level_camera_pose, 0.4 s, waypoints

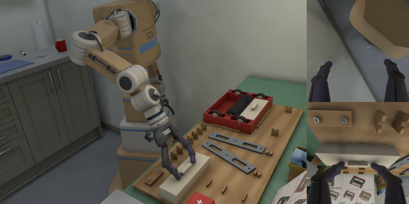R 47 519 618, 43 84 -34, 62 0 78, 65, tips 0 -42 146, 0 40 146. L -1 946 1700, 8 100 -2, -89 7 -45, 126, tips 0 75 146, 0 -74 147. Base. Camera 1409, -4 43 90, 100 9 0
R512630405543584466562500578065t500500500i500500500 L500736675508600498411507455126t500500500i500500500 B500500500

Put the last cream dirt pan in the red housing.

R512630404543584466562500578042t500511500i500490500
